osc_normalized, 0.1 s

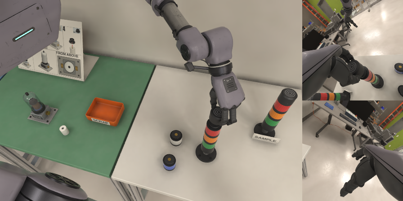R 638 78 237, 0 0 -100, 100 0 0, 96, tips 15 -12 123, 26 105 124, 5 106 125, -16 106 122, -40 102 103. L 333 371 288, 0 0 -100, -87 49 0, 42, tips 15 -19 124, 23 -77 125, 5 -75 125, -12 -43 56, -28 -40 51. Base. Camera 459 -37 902, -43 42 -80, 76 65 -7

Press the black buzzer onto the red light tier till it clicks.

[0.000, 0.000, 0.000, 0.000, 0.000, 0.000, -1.00, 0.000, 0.000, 0.000, 0.000, 0.000, 0.000, 0.000, 0.000, 0.000, 0.000, 0.000, 0.000, 0.000, 0.000, 0.000, -0.002, -0.004, -0.023, 0.000, 0.000, 0.000, 0.44, 0.000, 0.000, 0.000, 0.000, 0.000, 0.000, 0.000, 0.000, 0.000, 0.000, 0.000, 0.000, 0.000, 0.000, 0.000, 0.000, 0.000, 0.000]
